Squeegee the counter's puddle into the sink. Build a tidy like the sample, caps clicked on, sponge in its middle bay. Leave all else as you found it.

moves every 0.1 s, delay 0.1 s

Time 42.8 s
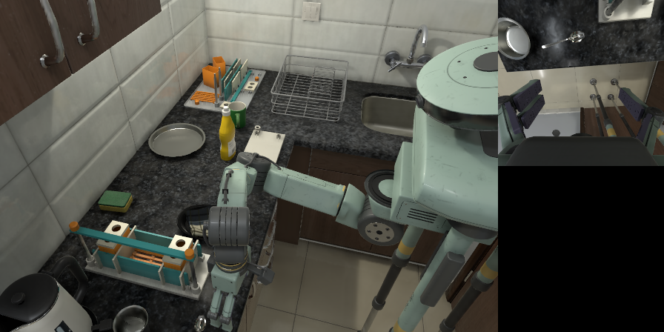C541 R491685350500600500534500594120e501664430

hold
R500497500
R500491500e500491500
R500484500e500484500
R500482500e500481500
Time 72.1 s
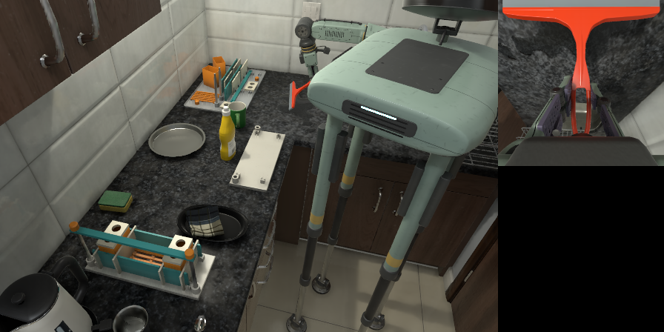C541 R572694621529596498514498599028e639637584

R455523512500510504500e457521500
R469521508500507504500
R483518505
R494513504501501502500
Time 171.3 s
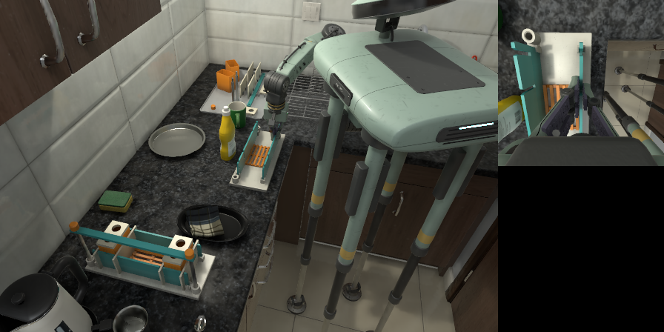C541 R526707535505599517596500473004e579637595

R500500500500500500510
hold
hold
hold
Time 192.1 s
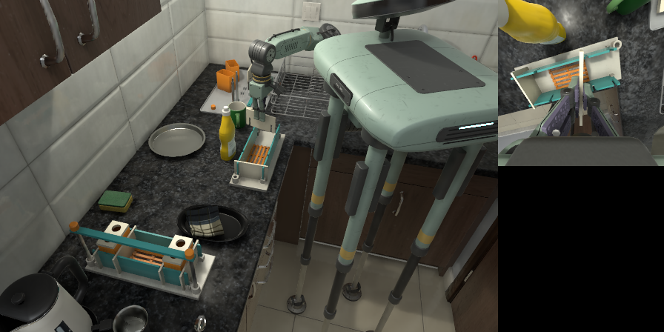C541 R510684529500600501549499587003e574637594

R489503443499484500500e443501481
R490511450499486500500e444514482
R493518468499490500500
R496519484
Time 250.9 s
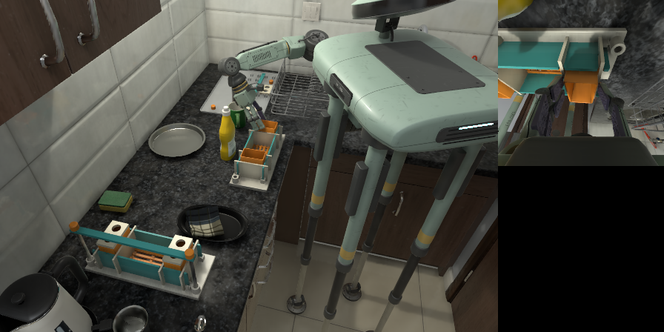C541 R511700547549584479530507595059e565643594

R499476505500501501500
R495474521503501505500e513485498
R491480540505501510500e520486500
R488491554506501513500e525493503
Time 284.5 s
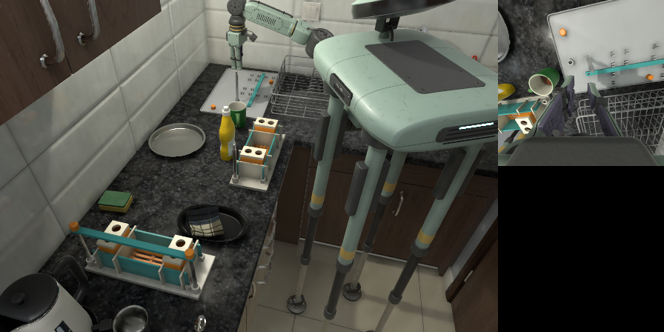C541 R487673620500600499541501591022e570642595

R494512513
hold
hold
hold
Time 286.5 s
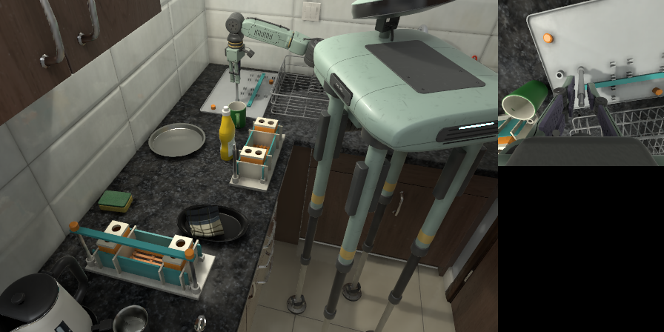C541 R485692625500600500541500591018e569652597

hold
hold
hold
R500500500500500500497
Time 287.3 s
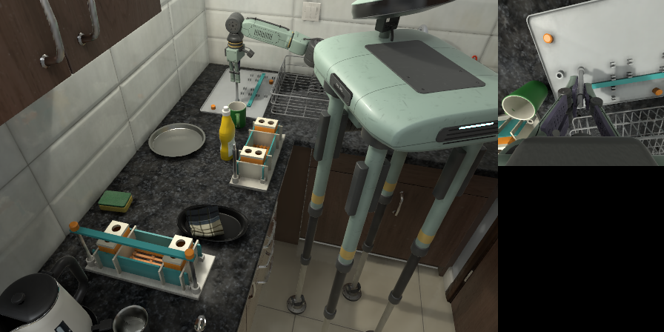C541 R485692625500600500541500591010e569652597

R500498500
R501491499
R501480499
R509472493e507484498
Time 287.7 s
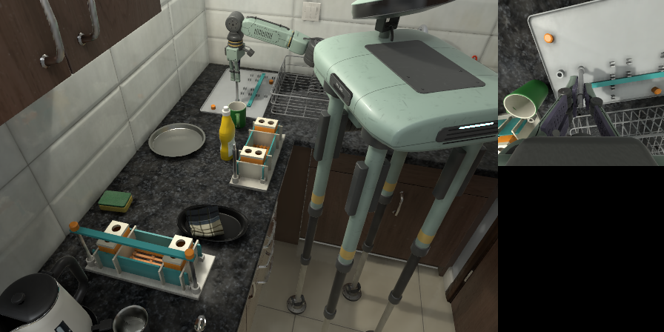C541 R485690625500600500541500591010e569651597

R522471484e524482500
R534479474e541484502
R541488466e551482500
R541495458e550485498
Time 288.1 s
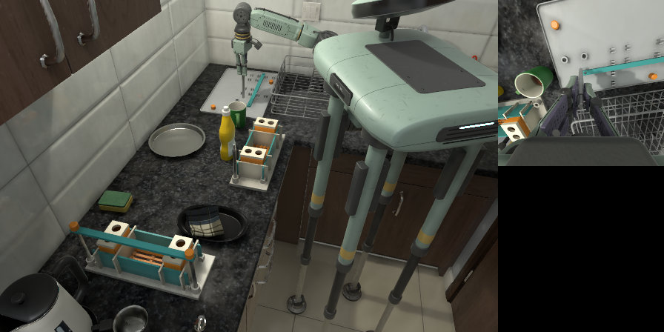C541 R497680615500600501541499591009e583643597

R537497451499501500500e543490497
R529497446e533494497
R521497444e522493496
R514497440e511492496
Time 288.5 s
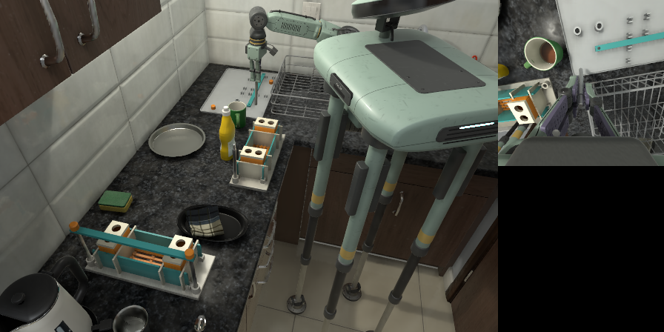C541 R510679594499600501542499591009e598639596

R506497439499501499500e499490496
R498498441e488496500
R493502448
R493507459
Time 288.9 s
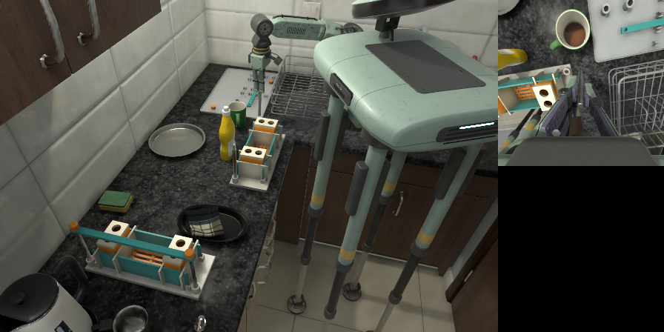C541 R510678573500600501543499590009e597637595

R495512475
R497512488
R499507496
hold
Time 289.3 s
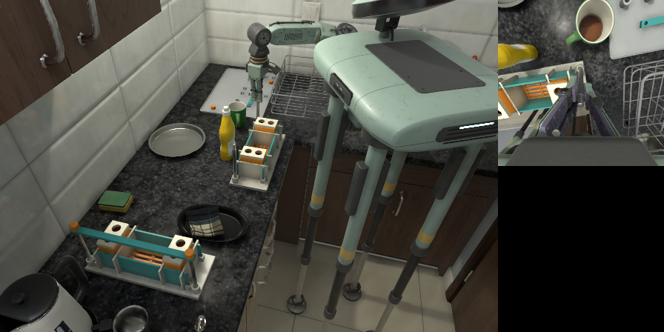C541 R509682564500600501543499590009e592637595

hold
hold
R499501500499500500500
R499503500
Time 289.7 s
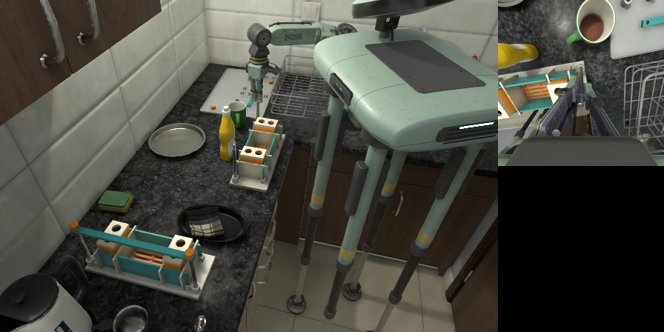C541 R509682564500600500543500590009e592637595

R500505501
R500505501
R500505500
R500506500
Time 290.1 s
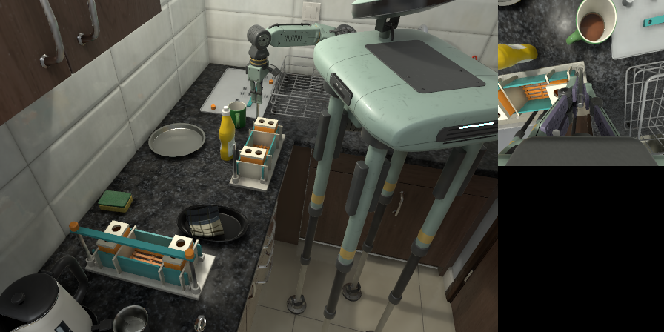C541 R509684564500600500543500590009e592639596

R500506500
R500506500
R500506500
R500506500
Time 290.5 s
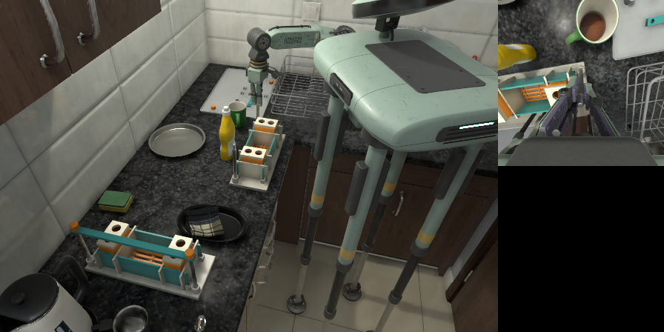C541 R508687564500600500543500590009e592640596

R500506500
R500506500
R500506500
R500504500
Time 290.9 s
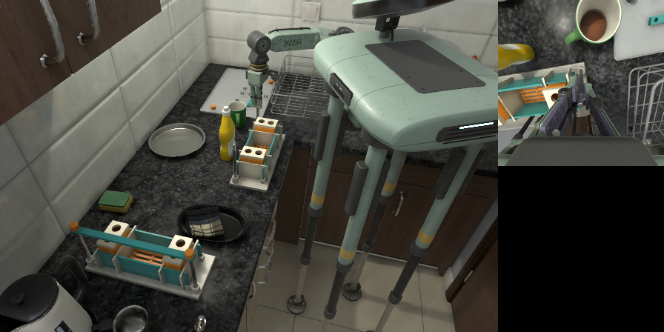C541 R508689564500600500543500590009e592641597

hold
hold
R500500500500500499519
hold
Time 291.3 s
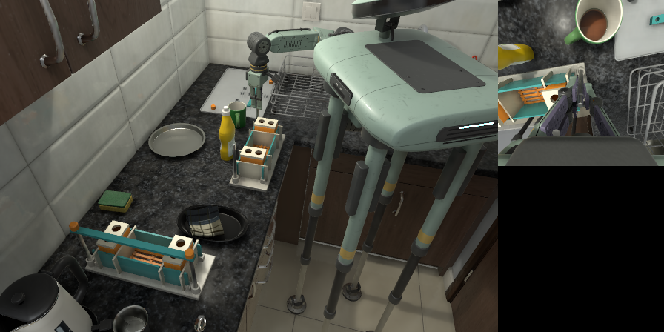C541 R508690564500600500543500590011e592642597

R500500500500500500500
hold
hold
hold
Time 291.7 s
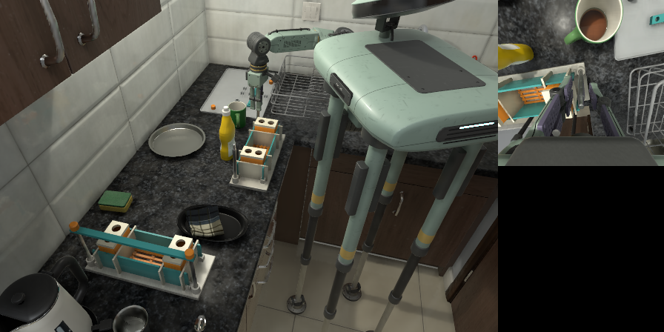C541 R509690564500600500543500590029e592642597

hold
hold
hold
R500491500
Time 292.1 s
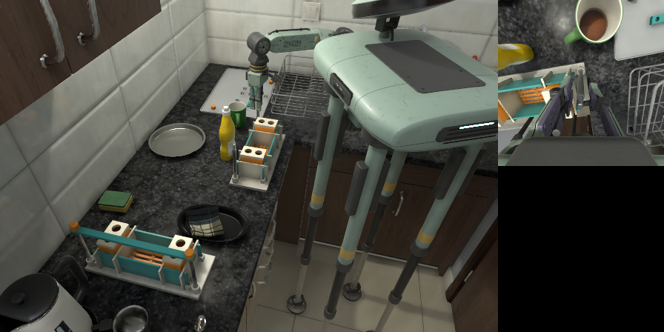C541 R509690564500600500543500590029e592642597

R500479500e500489496
R498465502500502500500e498482493
R496457506500504500500e496478491
R487467518500511500500
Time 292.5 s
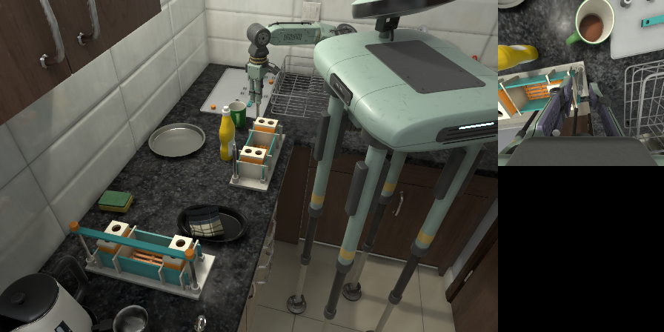C541 R508680564500600500544500590029e591638595

R477488532500519500500
R473511543500524500500
R474525546500526500500e487505502
R480532546501526500500e491508503
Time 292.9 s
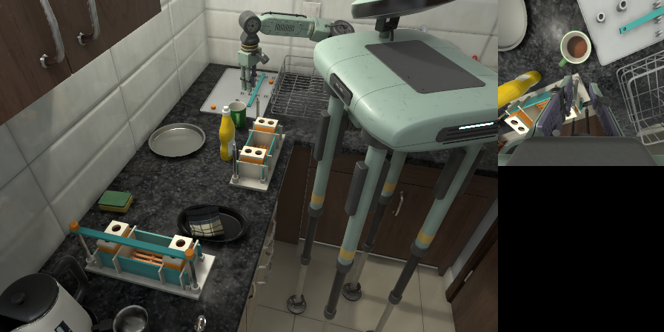C541 R499677578500600499566501575029e587634594

R484536548501528500500e493511504
R490536548501527501500e497515506
R495537550501528501500e499516506
R500536549501528501500e501516506
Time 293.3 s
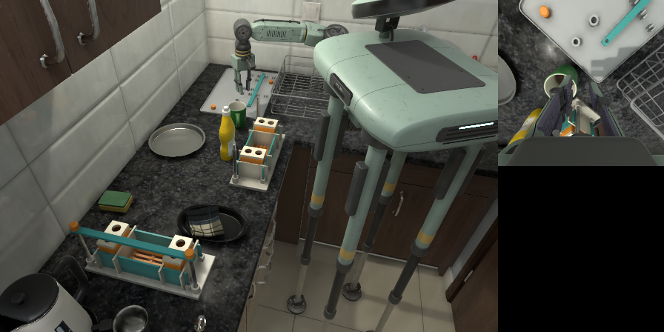C541 R494690597500600499590500545029e583638595

R505536549501527500500e503515505
R510536550501527500500
R514535549501526500500
R516533545501525501500
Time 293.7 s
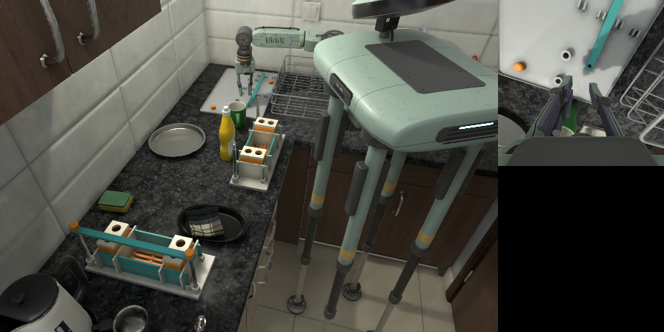C541 R497706619501600499600499503029e584647598

R516528539501521501500
R514523531501517500500e506509502
R510516522500512500500
R506509513500507500500
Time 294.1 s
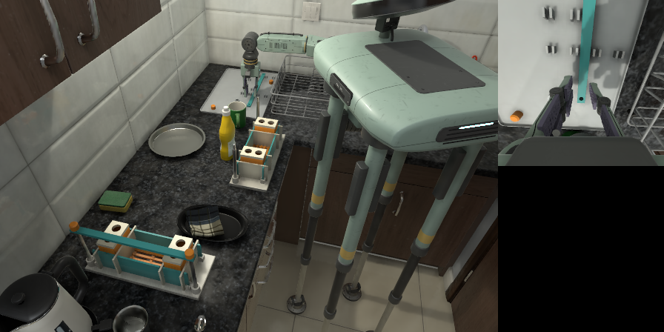C541 R502715632500600500598500480029e586651599

R503503505501503500500
hold
hold
R500507500
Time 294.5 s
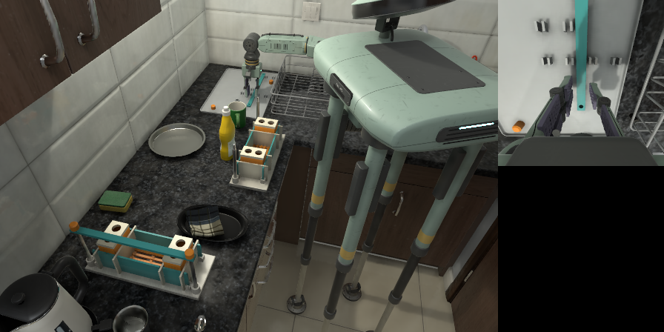C541 R503717634500600500597500476029e587652600

R500513500
R500515500
R500512499
R500507499
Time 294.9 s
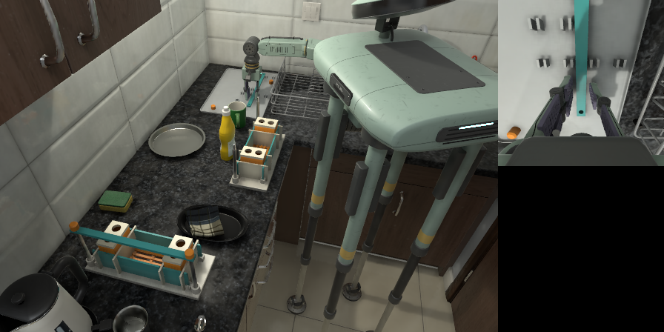C541 R503721634500600500597500476029e587654600

hold
hold
hold
R500500500500500500480
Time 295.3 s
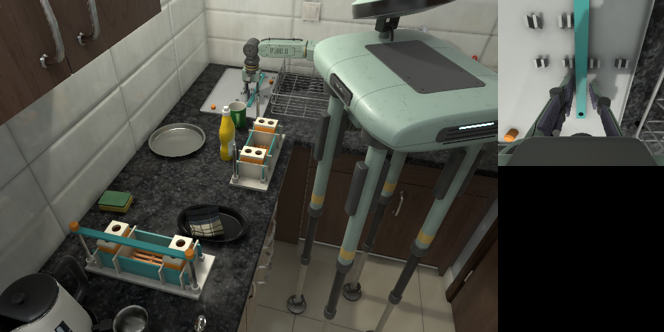C541 R503722634500600500597500476029e587655600

hold
hold
hold
hold
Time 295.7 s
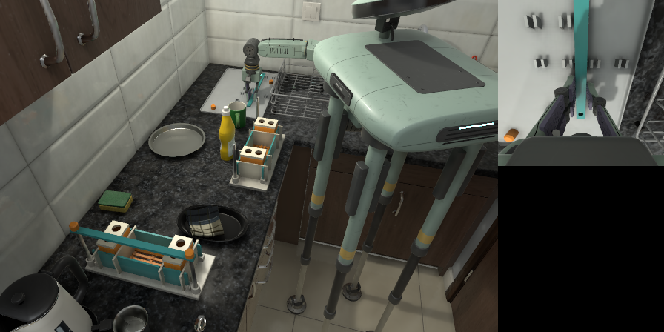C541 R503722634500600500597500476017e587655600

hold
hold
hold
hold
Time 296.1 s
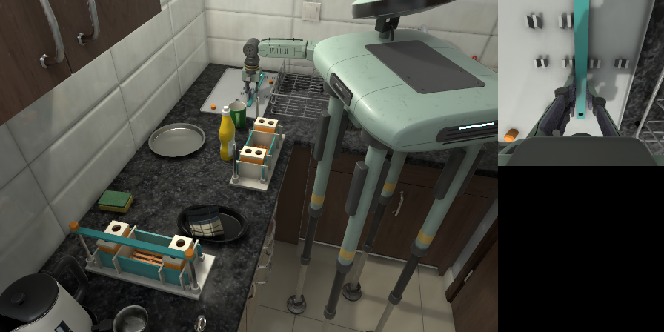C541 R503722634500600500597500476017e587655600

hold
hold
hold
hold
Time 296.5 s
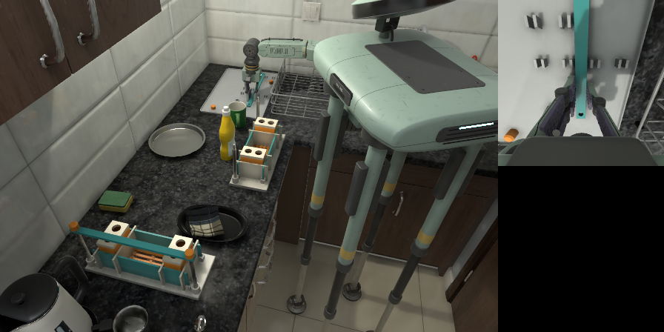C541 R503722634500600500597500476017e587655600

R500499500
R500496500
R500484501
R501471500e500484497
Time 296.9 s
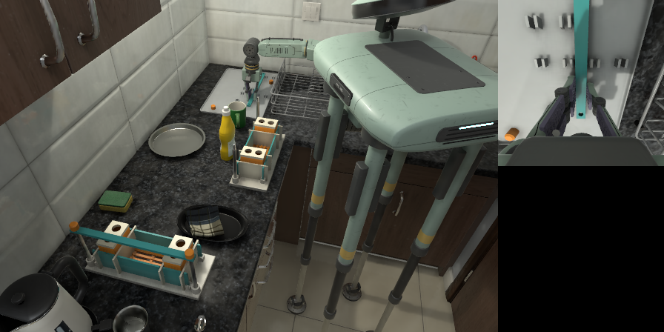C541 R503721634500600500597500476017e587655600

R502457497e501476495
R505447492e505472493
R510445481e513471492
R516450470e522471490
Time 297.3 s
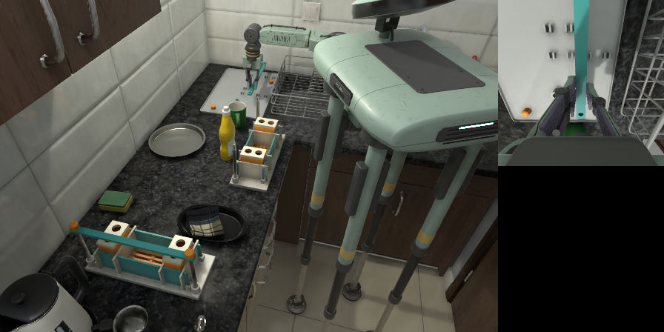C541 R505703632500600501597500476017e588646598

R522462458e531479491
R527474449e536493494
R528484443e537495493
R526489442
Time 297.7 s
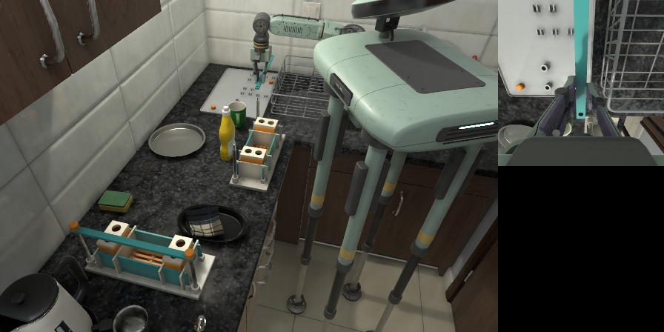C541 R515688611499600501597501476017e604638594

R522490439498501499500
R517491438e516503497
R511491437e508504500
R507491436499500500500e501496498
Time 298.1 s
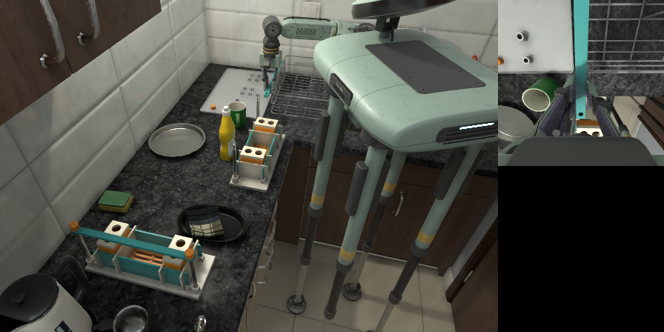C541 R522685589500600501597500475017e611636592

R501489435
R497490435e480496503
R492490435e470495505
R489490437499501500500e460496505
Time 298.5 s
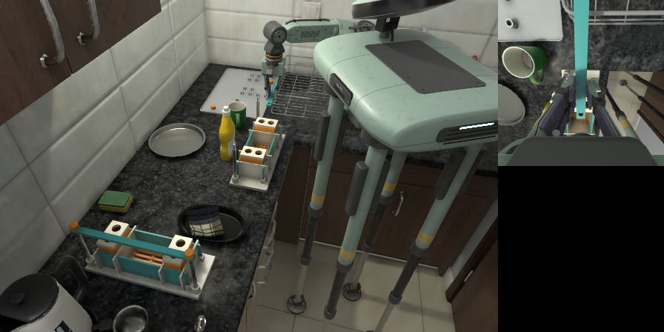C541 R522680563500600501597500475017e608633591

R484489437e450492502
R479490437e444489498
R474490441e437490494
R470490443499500500500e433491488
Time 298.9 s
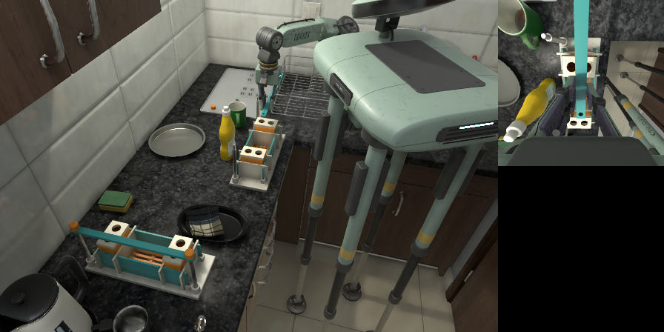C541 R515676538500600501597500474017e589629592

R466491444499500497500e425496483
R463493447499500496500e428493474
R464496452499500499500e438499475
R467499457500500504500e449504478
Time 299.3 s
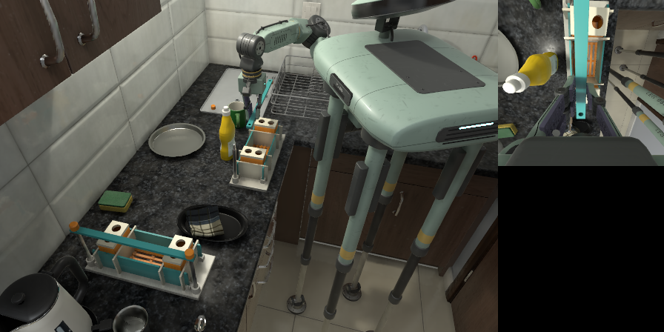C541 R501673516505600500596496474017e561626585

R476505469500500505500e466506485
R485510481
R493508491
hold
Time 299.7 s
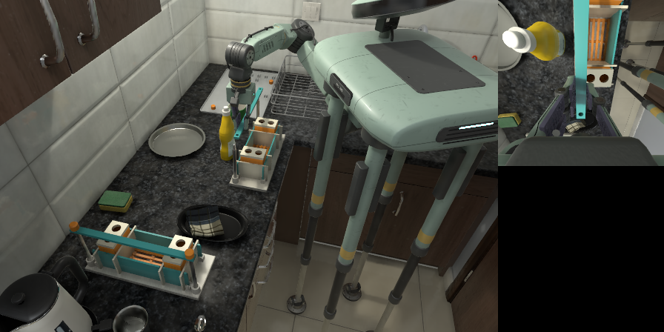C541 R493675504501600500597500474017e545627577

hold
R500500501
hold
hold
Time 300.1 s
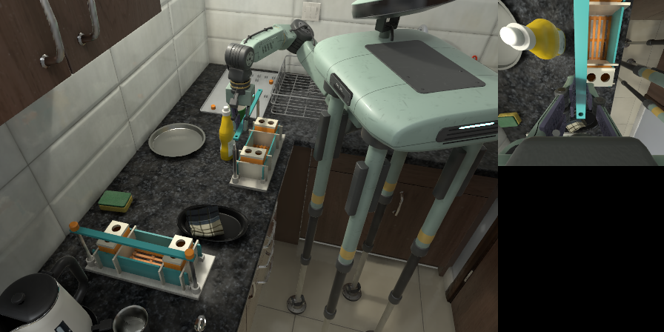C541 R493675504500600500596500474017e544627577

R498501494501500500500
R496501489
R495501487502500500500
R496501490
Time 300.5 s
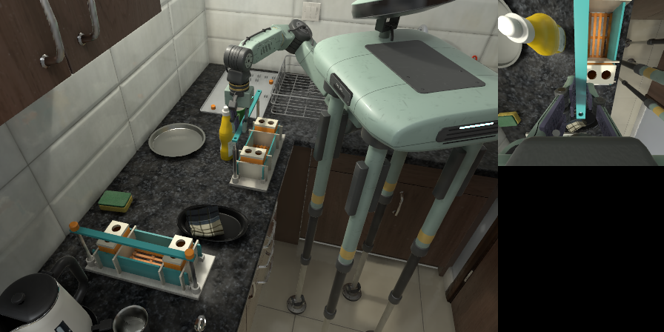C541 R492675501500600501596500474017e542627575

R498503494501500500500
R499504498501500500500
R500505500
R500505500501500499500
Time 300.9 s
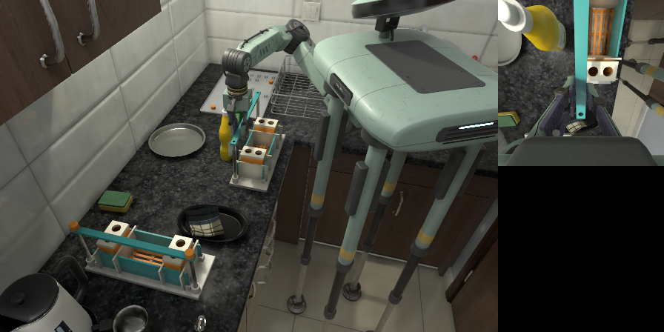C541 R491677499500600503596500474017e540626573

R500504500501500499500
hold
hold
hold
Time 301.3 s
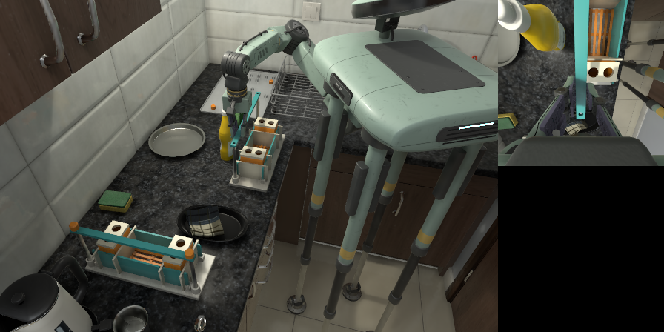C541 R491678499501600504596500474017e539626572

R501501500
R501503501
R500503501
R500503500
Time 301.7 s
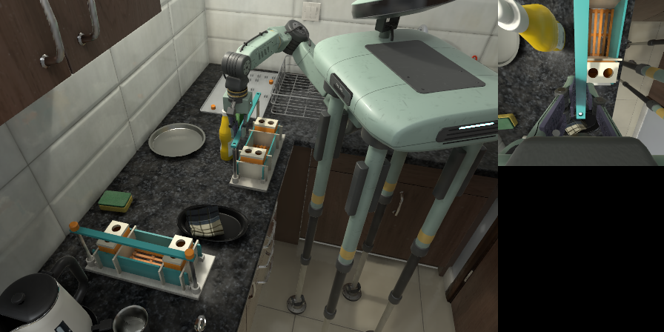C541 R491679499501600504596500474017e539626573

R500502500499500501500
R500502500
R500501500499500500500
hold
